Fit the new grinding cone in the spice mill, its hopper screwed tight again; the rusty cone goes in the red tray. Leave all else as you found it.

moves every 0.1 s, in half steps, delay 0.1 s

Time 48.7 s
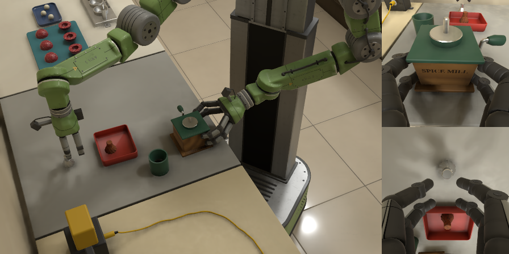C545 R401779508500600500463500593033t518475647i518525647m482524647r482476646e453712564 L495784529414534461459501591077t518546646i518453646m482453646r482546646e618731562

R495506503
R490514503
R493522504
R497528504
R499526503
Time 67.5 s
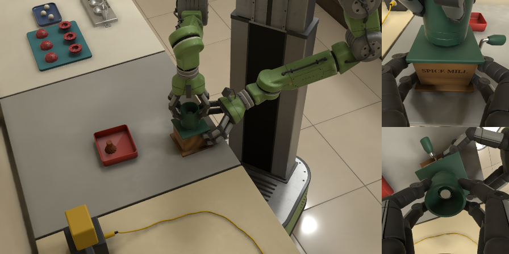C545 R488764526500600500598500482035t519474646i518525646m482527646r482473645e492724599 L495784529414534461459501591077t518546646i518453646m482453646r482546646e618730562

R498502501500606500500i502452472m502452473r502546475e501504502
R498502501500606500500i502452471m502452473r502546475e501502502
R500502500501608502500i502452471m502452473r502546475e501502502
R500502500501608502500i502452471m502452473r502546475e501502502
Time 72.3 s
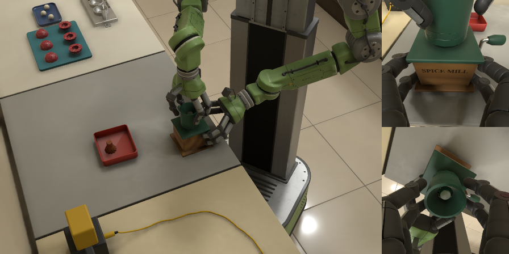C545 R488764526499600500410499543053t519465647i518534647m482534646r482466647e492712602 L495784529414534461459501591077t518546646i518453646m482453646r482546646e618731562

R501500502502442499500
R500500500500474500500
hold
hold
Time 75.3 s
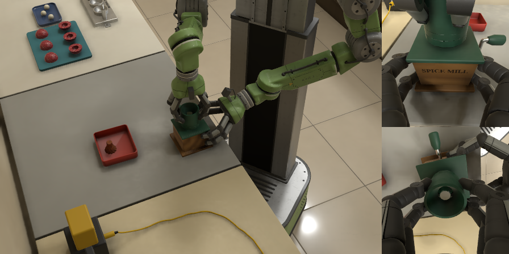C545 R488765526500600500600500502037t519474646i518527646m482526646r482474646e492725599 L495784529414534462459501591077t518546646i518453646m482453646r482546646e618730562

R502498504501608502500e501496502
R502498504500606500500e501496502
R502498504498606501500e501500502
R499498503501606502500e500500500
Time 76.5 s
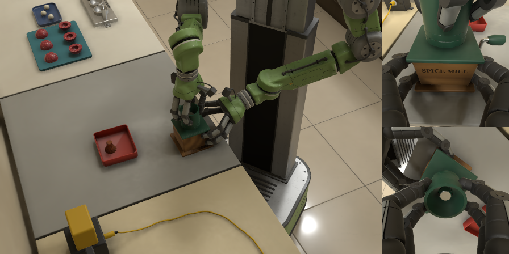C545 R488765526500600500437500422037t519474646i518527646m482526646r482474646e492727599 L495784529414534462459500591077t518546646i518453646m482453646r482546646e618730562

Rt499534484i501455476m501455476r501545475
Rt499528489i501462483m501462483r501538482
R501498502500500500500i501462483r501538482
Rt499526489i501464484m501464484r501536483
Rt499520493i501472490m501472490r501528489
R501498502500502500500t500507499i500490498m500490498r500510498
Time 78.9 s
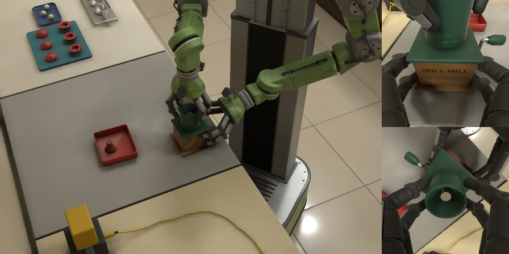C545 R488765526499600500597501475053t519466646i518535646m482535646r482465646e492716602 L495784529414534461459501591077t518546646i518453646m482453646r482546646e618731562

R500500500502394499500
R501500502502394499500
R501500502500394500500
R501498502499394498500e501500502
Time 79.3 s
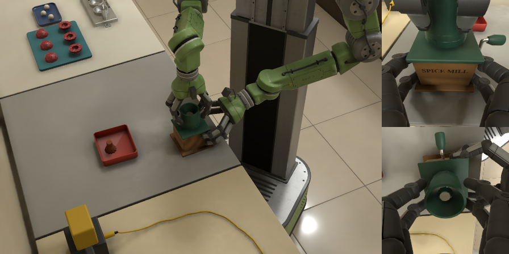C545 R488765526500600501586500551053t519466646i518535646m482535646r482465646e492712602 L495784529414534461459501591077t518546646i518453646m482453646r482546646e618731562

R501498502499392498500
R500498500500392500500e500504500
R501500502500394500500e500508500 Le500496500
R500500500500394500500
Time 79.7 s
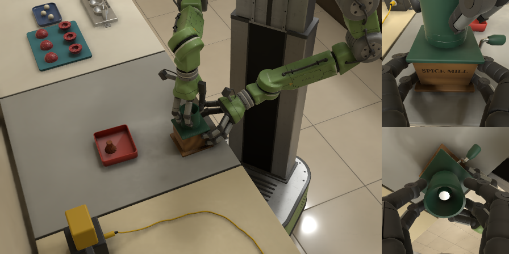C545 R488765526500600501523499597053t519466646i518535646m482535646r482465646e492713602 L495784529414534461459501591077t518546646i518453646m482453646r482546646e618731562

R498500501500394500500e501500502
R499500503500392500500
R501498502499392498500e501502502
R501498502499394498500e500502500
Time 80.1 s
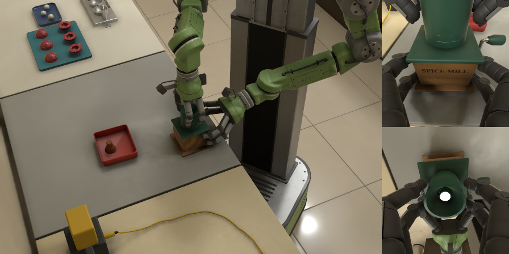C545 R488765526500600501447499585053t519466646i518535646m482535646r482465646e492713602 L495784529414534461459501591077t518546646i518453646m482453646r482546646e618731562

R501500502500396500500e500504500
R501498502500408500500
R500498500500428500500e500498500
R500500500500458500500
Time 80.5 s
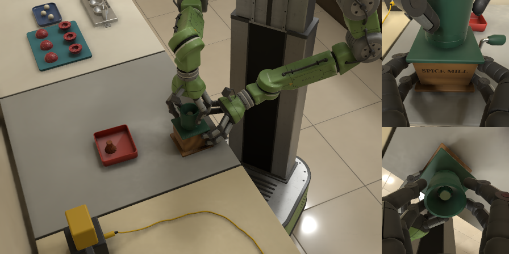C545 R488765526500600500404500529053t519466646i518535646m482535646r482465646e492713602 L495784529414534461459501591077t518546646i518453646m482453646r482546646e618731562

hold
R499500503500498500500
R499498503
hold
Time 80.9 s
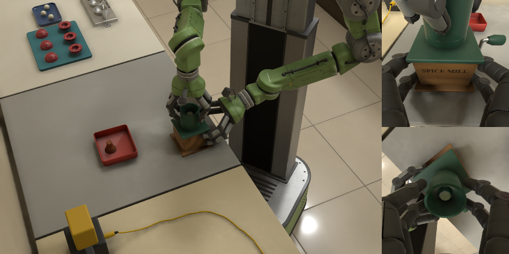C545 R488765526500600501402500517053t519466646i518535646m482535646r482465646e492713602 L495784529414534461459501591077t518546646i518453646m482453646r482546646e618731562

Rt500502500i500498500m500497500r500503500
R501500502500498500500t500504500i500496500m500495500r500505500
Rr500505500
Rt500504500i500495500m500495500r500505500
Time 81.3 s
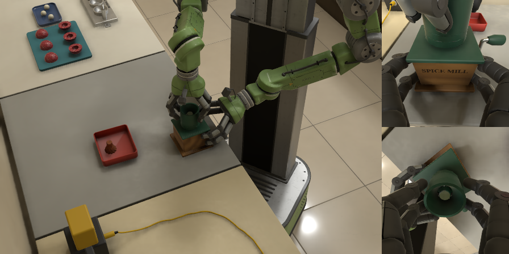C545 R488765526500600501401500517049t519468646i518533646m482532647r482468647e492713602 L495784529414534461459501591077t518546646i518453646m482453646r482546646e618731562

Rt500504500i500496500m500495500r500505500
Rt500504500i500496500m500495500r500505500
Rt500499500i500501500m500499500r500501500
Rt500513497i500481495m500481494r500519494
R500500500500504500500t500527490i500462484m500462483r500538483
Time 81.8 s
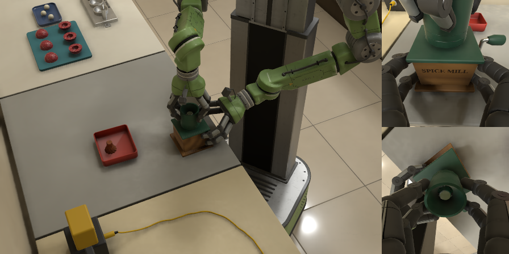C545 R488765526500600501401500517042t519471646i518529646m482527646r482472647e492713602 L495784529414534461459501591077t518546646i518453646m482453646r482546646e618731562

R500500500500528500500t500537483i500451473m500451471r500550471 Le499494498
R500498500500558500500m500452472r500548472
R500498500500586500500
R500498500498602501500
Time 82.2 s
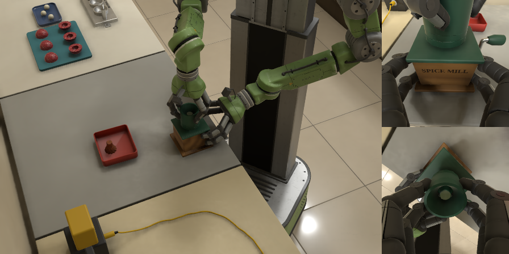C545 R488765526500600501415500553038t520474646i518527646m482525646r482474646e492714602 L495784529414534461459501591077t518546646i518453646m482453646r482546646e618731562

R498498501498608501500t499534484
R498498501500610500500
R498498501500610500500
R498498501501610502500
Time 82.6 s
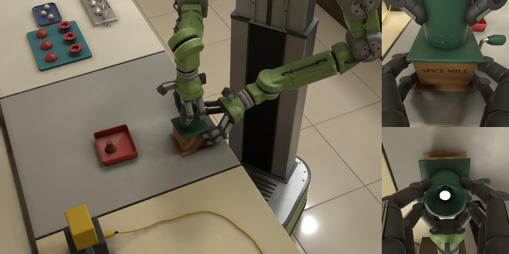C545 R488765526500600500480500598037t520473646i518527646m482525646r482474646e492719601 L495784529414534462459501591077t518546646i518453646m482453646r482546646e618731562

R499498503501610502500
R499498503499610503500
R499498503498610501500
R499498503500610500500
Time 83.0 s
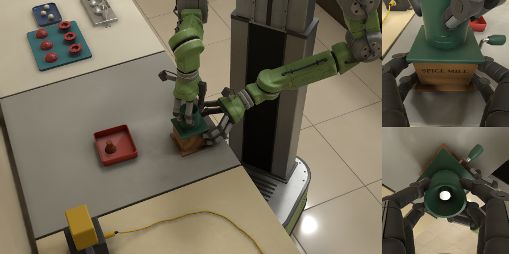C545 R488766526500600500557500582037t520474646i518527646m482525646r482474646e492723600 L495784529414534462460501591077t518546646i518453646m482453646r482546646e618731562

R499498503500610500500
R499498503501610502500e500508500
R499498503501610502500e501500502
R500498504501610502500e501498502
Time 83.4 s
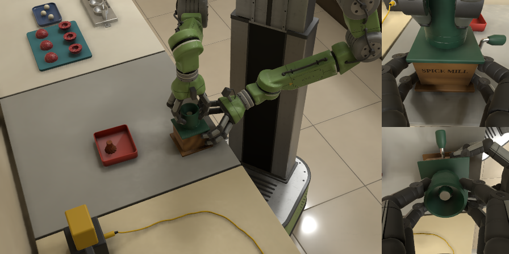C545 R488766526500600501599500514037t520474646i518527646m482525646r482474646e492725599 L495784529414534462460501591077t518546646i518453646m482453646r482546646e618730562

R500498504499610503500e499498503
R502498504498610501500
R502498504500610500500e500502500
R502498504500610500500e500496500
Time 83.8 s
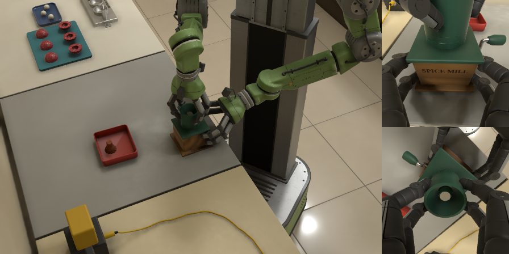C545 R488766526500600500578500437037t520474646i518527646m482525646r482474646e492726599 L495784529414534462459501591077t518546646i518453646m482453646r482546646e618730562

R502498504501610502500e501494502
R502498504500610500500e500498500
R502498504500610500500e500500500
R502498504500608500500e500498500
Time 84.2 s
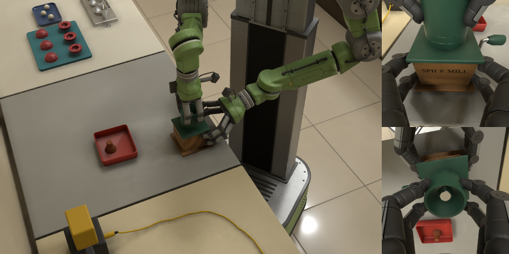C545 R488766526500600500508500400037t520474646i518527646m482525646r482474646e492726599 L495784529414534462459500591077t518546646i518453646m482453646r482546646e618730562

R501498502500594500500
R501498502500578500500
R501498502500560500500
R501498502500544500500
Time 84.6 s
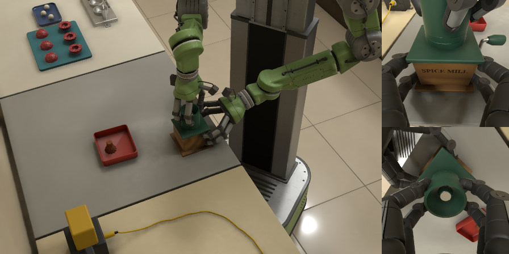C545 R488766526500600500451500413038t519473646i518527646m482525646r482474646e492727599 L495784529414534462460500591077t519546646i518453646m482453646r482546646e618730562

R501498502500532500500
R501498502500524500500
R500498500500520500500 Li499556481m499555480r499444482
R500498500500518500500
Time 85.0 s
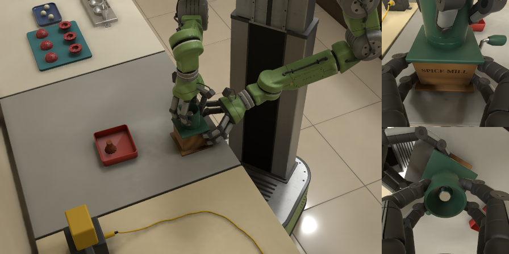C545 R488766527500600500437500422037t519473646i518526645m482526646r482475646e492728599 L495784530413534463461500592077t518546646i518453646m482453646r482546646e618730563

Lt500463492i499557480m499556480r499444482
R501498497
Ri501454474m501453473r501547473
hold
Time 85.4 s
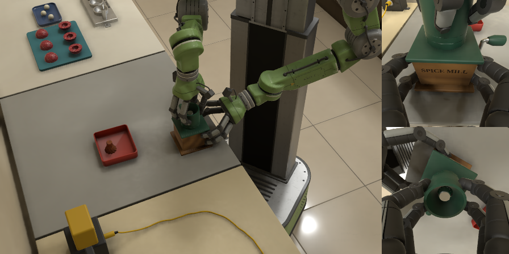C545 R488766527500600501436500423037t519473646i518526645m482526646r482474646e492728599 L495784530413534465462499593077t518546646i518453646m482453646r482546646e618730564

Rt499527489i501463483m501462482r501538482 Lt500472496i499545489m499544489r499456490
R501498497500504500500t500510497i500486496m500486496r500514496 Lt500490500i500516499m500516499r500484499
R501498497500500500500t500499500i500500501m500500501r500500501 Lt500501500i500499500m500499500r500500501
R501498497499498498500t500499500i500501500m500501500r500499500 Lt500501500i500499500r500501500
R502498499499496498500t500499500i500501500m500501500r500499500 Lt500502500i500499500m500499500r500502500
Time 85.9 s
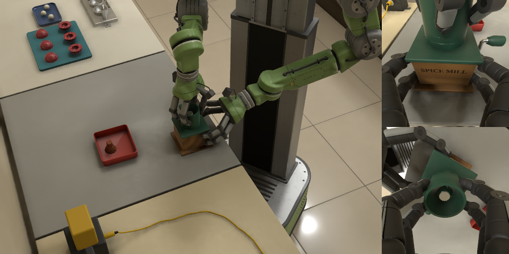C545 R488766526500600501438501422042t519470646i518528646m482527647r482471647e492728599 L495784530414534463461500592082t518548646i518450646m482449646r482547647e618730563

R500498500t500499499i500502499m500502499r500500499 Lt500502500i500499500r500502500
Rt500495500i500506500m500507500r500495499 Lt500506500i500496500m500496500r500506500
Rt500488500i500512500m500514500r500488499 Lt500512500i500490500m500490500r500511500
Rt500484501i500515501m500516501r500481500 L504500503t500514500i500487500m500487500r500514500
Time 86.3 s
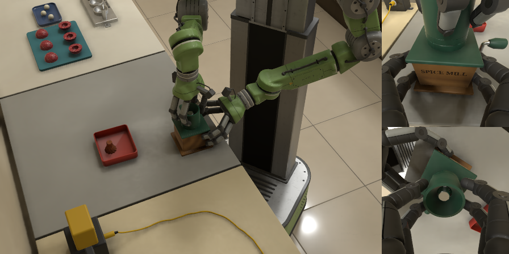C545 R488766526500600500439500421053t519464646i518534646m482534646r482466646e492728599 L495784529414534462459500591093t518554646i518445647m482445647r482553647e618730562

R499490503t500490500r500487500 L509498505t500509500i500491500m500492500r500510500
R499478503t500496500m500506500r500494500 L520494508i500496500
R500460504e500466500 L537486515e513494496
R502444508e501448506 L554480523e525490492
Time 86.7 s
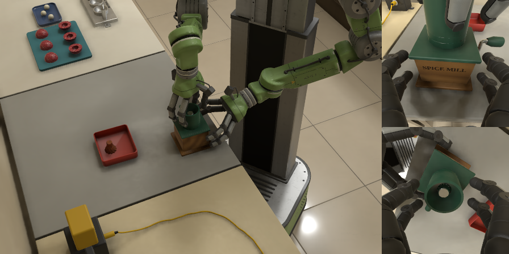C545 R487761526500600500439500421074t519454646i518545647m482545647r482454646e492724598 L499783531414535462459500591110t518563646i518437647m482437647r482562647e622728560

R503440523e502442521 L560468522e559464453
R502448544r500501500e503450541 L563458518e557456440
R501468564 L557452507e552452452
R499486579 L549454500e546454466
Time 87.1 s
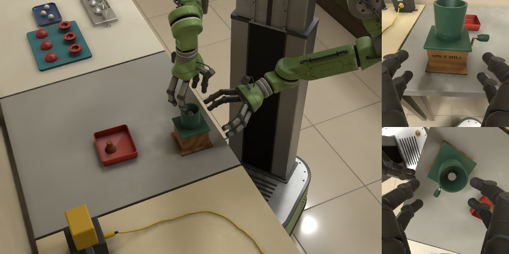C545 R488751535500600500439500421074t519454646i518545647m482546647r482454646e492714607 L512775534414535462459500591110t518563646i518437647m482437647r482563647e634719551

R498494581 L533464499
R499496574 L520478499
R500498554 L509488500
R498500532
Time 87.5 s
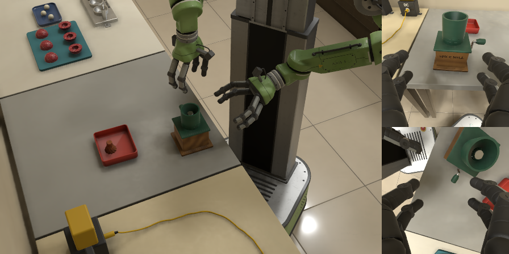C545 R488749550500600500439500421074t519454646i518545647m482546647r482454646e493713622 L518769534414535462459500591110t518563646i518437647m482437647r482563647e639714546

R498502514
hold
hold
hold
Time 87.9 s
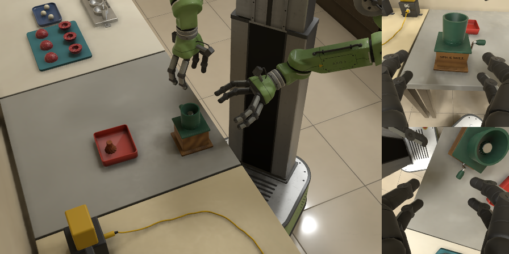C545 R488749552500600500439500421074t519454646i518545647m482546647r482454646e494713623 L518769534414534462459500591110t518563646i518437647m482437647r482563647e639714546

hold
hold
hold
R498502501
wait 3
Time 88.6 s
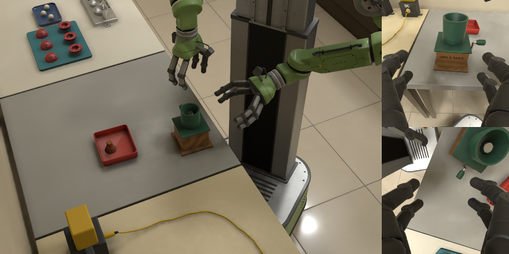C545 R488750552500600501439501421074t519454646i518545647m482546647r482454646e494713623 L518769534414534461459500591110t518563646i518437647m482437647r482563647e639714546

hold
hold
hold
hold
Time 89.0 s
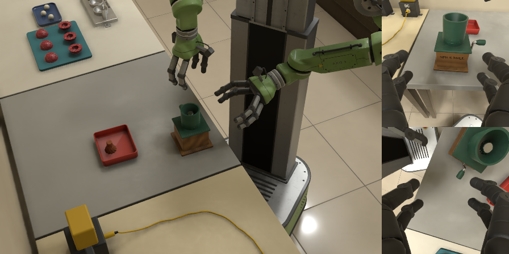C545 R488750552500600501439500421074t519454646i518545647m482546647r482454646e494713623 L518769534414534461459500591110t518563646i518437647m482437647r482563647e639714546

hold
hold
